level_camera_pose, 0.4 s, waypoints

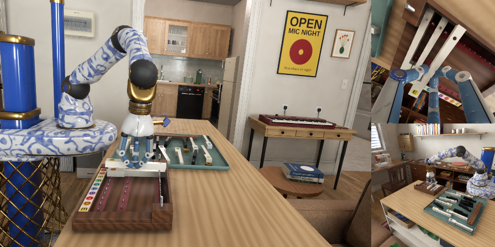R -122 269 648, -6 100 7, 14 8 -99, 11, tips 0 -18 147, 8 7 145, -10 7 145. Base. Camera 1209, 2 22 98, 100 -8 0
R469567412494600507514508401011t500500500i500500500m500500500 B500500500

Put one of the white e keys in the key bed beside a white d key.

R470569412493600507515508401000t500507497i498495498m502496499
